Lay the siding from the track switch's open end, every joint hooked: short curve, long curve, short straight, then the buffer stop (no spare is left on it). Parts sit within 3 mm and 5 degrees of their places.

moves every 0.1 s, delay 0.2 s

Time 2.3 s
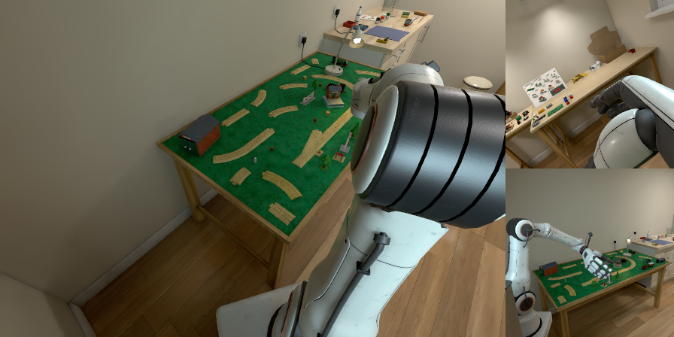C547 R632599343588547507510496401137t521485675i530648677m506649678r482650673l460647646e536535282 E484547

hold
Ri499500500m500497500
Ri497500500m500473498r500485502l500497502
Ri494500500m501438479r501441491l502469509
Ri493500499m502423446r502416458l509424494
Rm503445439r503430424l510414454
Rm502477457r502468435l506445436
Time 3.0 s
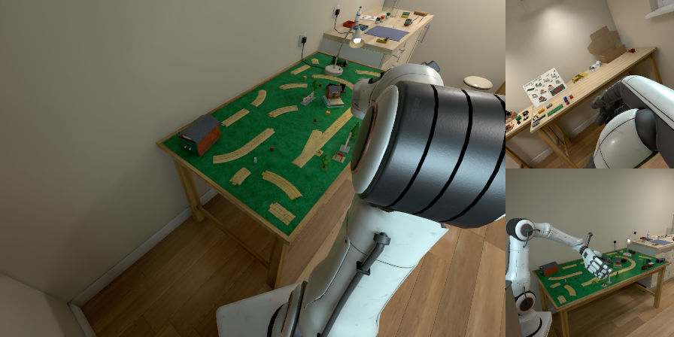C547 R632599343588547507510496401119t521485675i525648677m506600666r483608670l462626654e536535282 E484547

Rr501494470l501486452
Rm500499491r501500496l500501478
Rm500500493r501500497l501500494
R500497499m500500495r501500497l501500497
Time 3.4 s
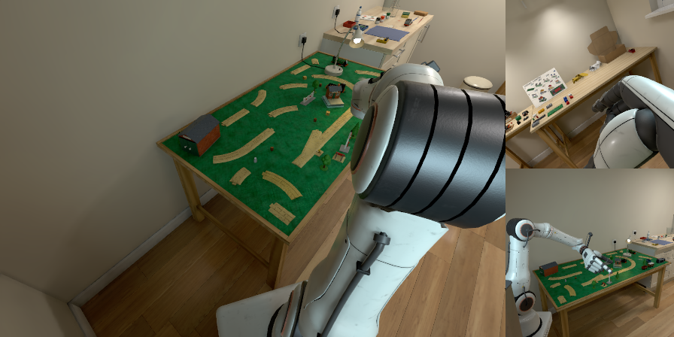C547 R632599343588547507510496401097t521484675i522643678m509562611r485556598l469554591e536535282 E484547

R500491499r500500497l501501498e500491500
R500482500r500500498e500482500
R499476500l500501498e500478500
R499475500r500501498e499479499
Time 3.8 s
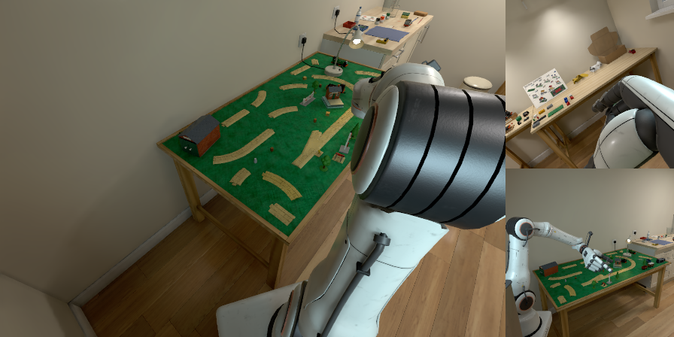C547 R632599343588547507510496401097t521484675i522643678m509562605r486556596l470555586e536536282 E484547

R500476499e500479499
R500478499e500479500
R500479499e500479500
R499482500e500480501
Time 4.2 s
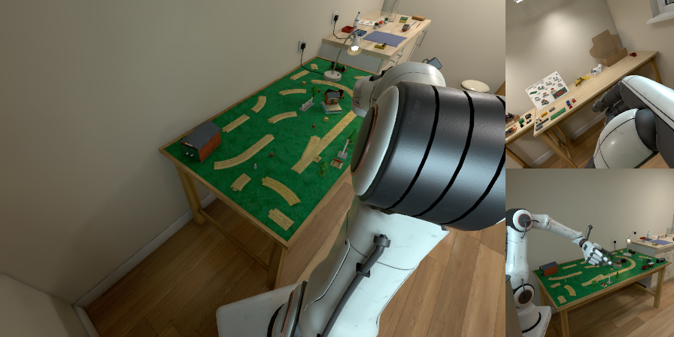C547 R632598343588547507510496401097t521484675i522643678m509562605r486557594l470556585e535536282 E484547

R499489500e501483503
hold
hold
hold
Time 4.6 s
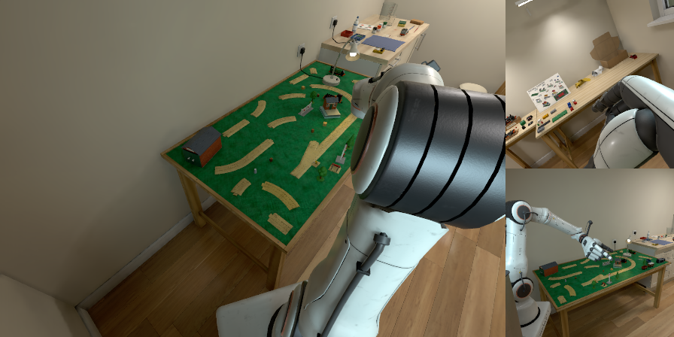C547 R632599343588547507510496401097t521484675i522643678m509562605r486557594l470556585e536535282 E484547

hold
R500499499
B500497500
B501490500
B503479500
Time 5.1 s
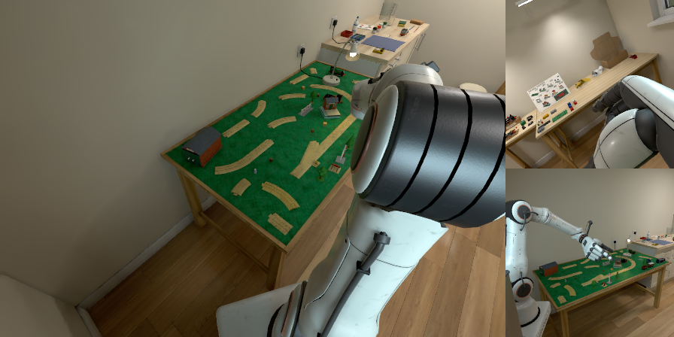C547 R632599343588547507510496401097t521484675i522643678m509562605r486557594l470556585e536535282 E484547

B505467500
B507457501
B508449501
B508443500
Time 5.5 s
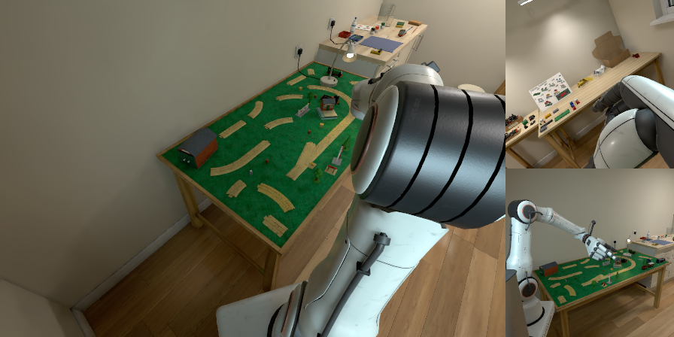C547 R632599343588547507510496401097t521484675i522643678m509562605r486557594l470556585e536535282 E484547

B508439500
B509436501
B510435501
B510437500
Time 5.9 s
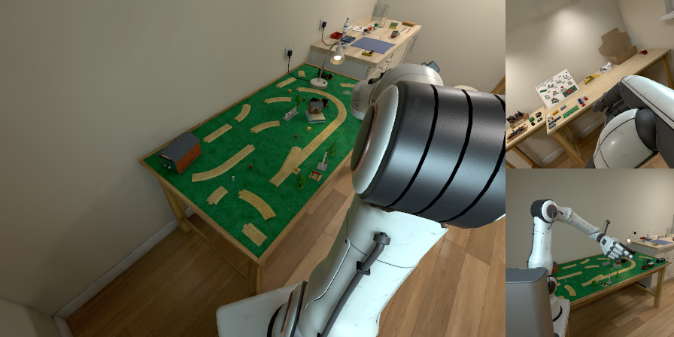C547 R632599343588547507510496401097t521484675i522643678m509562605r486557594l470556585e536535282 E484547

B509440500
B507446501
B506453501
B505462500
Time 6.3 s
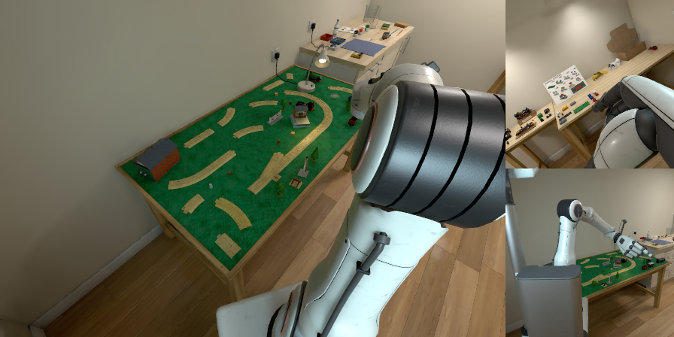C547 R632599343588547507510496401097t521484675i522643678m509562605r486557594l470556585e535535282 E484547

B504472500
B503483500
B502493501
B505494507
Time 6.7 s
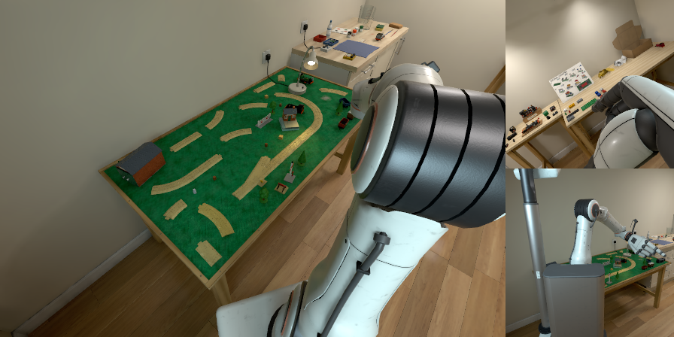C547 R632600343588547507510496401097t521484675i522643678m509562605r486557594l470556585e535535282 E484547

B511488518
B519479531
B527471542
B534464551
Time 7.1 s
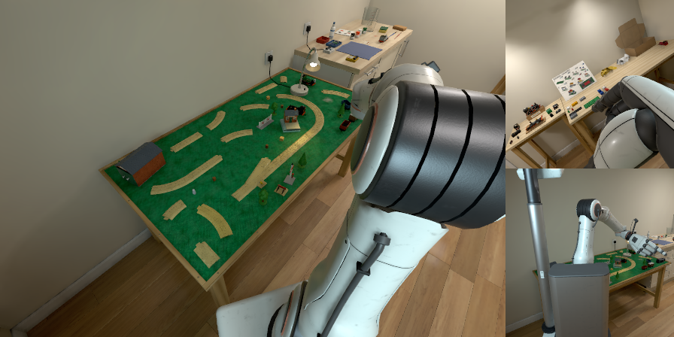C547 R632599343588547507510496401097t521484675i522643678m509562605r486557594l470556585e536535283 E484547

B539459559
B542456565
B544455568
B546454570
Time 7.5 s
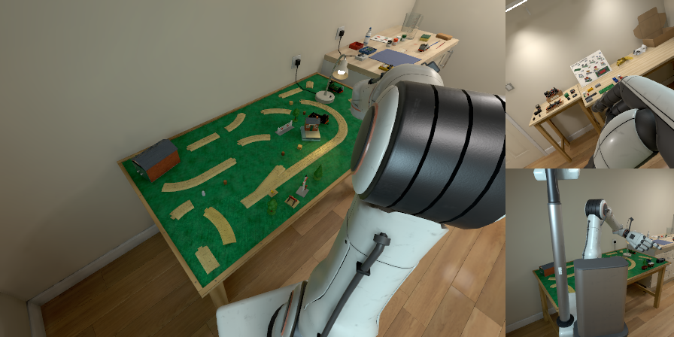C547 R632599343588547507511496401097t521484675i522643678m509562605r486557594l470556585e536535283 E484547

B545454569
B543455566
B539459561
B534464553
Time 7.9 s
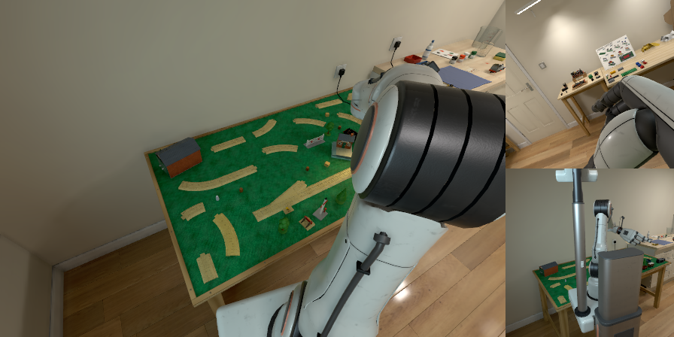C547 R632599343588547507510496401097t521484675i522643678m509562605r486557594l470556585e535535282 E484547

B528471544
B521478533
B513485522
B506493509
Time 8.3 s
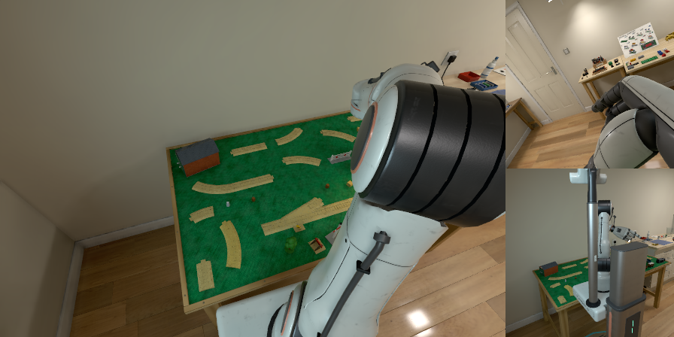C547 R632600343588547507510495401097t521484675i522643678m509562605r486557594l470556585e535535282 E484547

hold
hold
hold
hold
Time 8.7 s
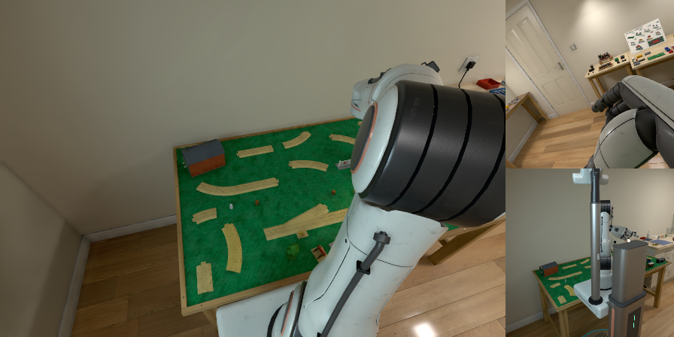C547 R632599343588547507510495401097t521484675i522643678m509562605r486557594l470556585e535535282 E484547

hold
R500500500
R501500502499498500500
R502500506497496501500
R504501509495494501500
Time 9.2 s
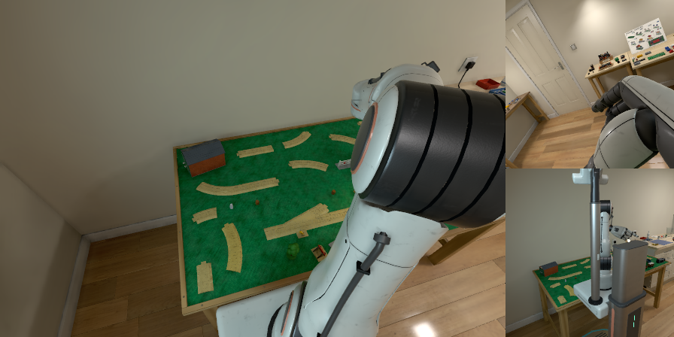C547 R632599343588547507510496401097t521484675i522643678m509562605r486557594l470556585e536535282 E484547

R505502513493492501500
R506503517491490501500
R506504520489488502500
R507505523487486502500
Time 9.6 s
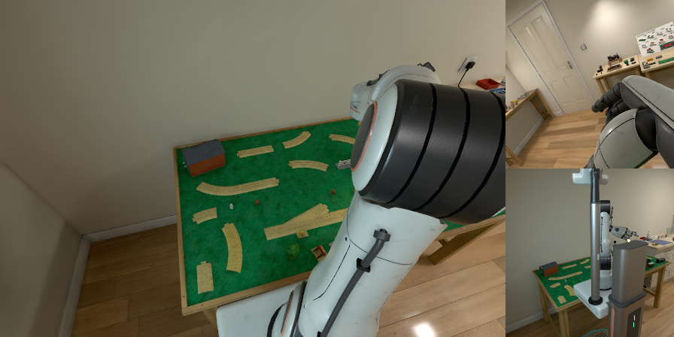C547 R634600347586549511519489402097t521484675i522643678m509562605r486557594l470556585e536535284 E484547

R506507527485484502500
R505509531483482502500
R504511535481480502500
R501514537479479502500
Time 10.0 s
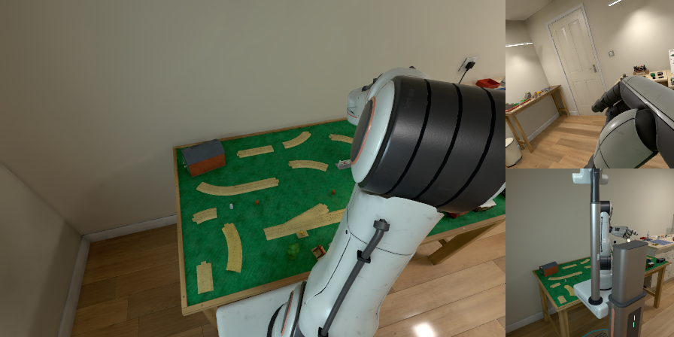C547 R637603358582555518538471412097t521484675i522643678m509562605r486557594l470556585e537536287 E484547

R498517539477477501500
R496520540475476501500
R494524541474476501500
R492527539474476501500
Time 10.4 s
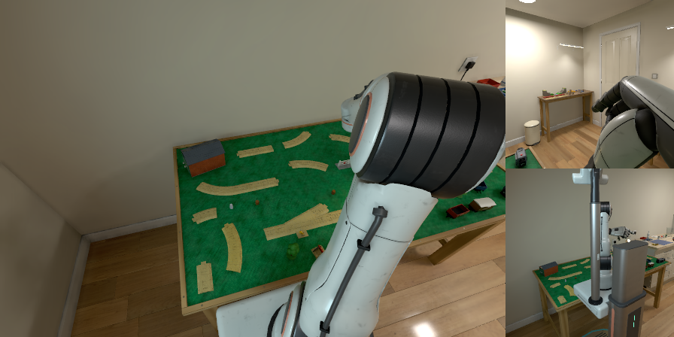C547 R638610375573564523563449442097t521484675i522643678m509562605r486557594l470556585e538537291 E484547

R491531536474476502500
R491533533475477503500
R491535530477477503500
R490536527477477504500
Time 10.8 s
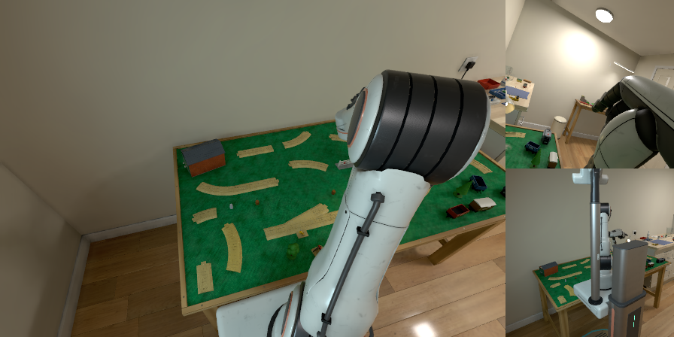C547 R634623391564574518576436491097t521484675i522643678m509562605r486557594l470556585e540539297 E484547

R489538525477477503500
R486539523477475503500
R484540520477474503500
R482540518478473502500
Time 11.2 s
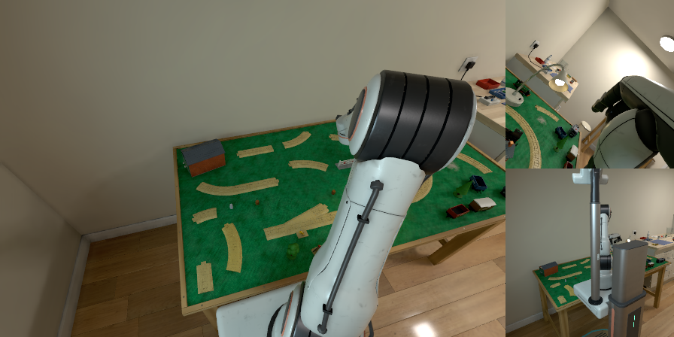C547 R630640403556582509574445538097t521484675i522643678m509562605r486557594l470556585e543542302 E484547

R480541515479473502500
R479541512479472501500
R479538510481472501500
R480536507483472502500
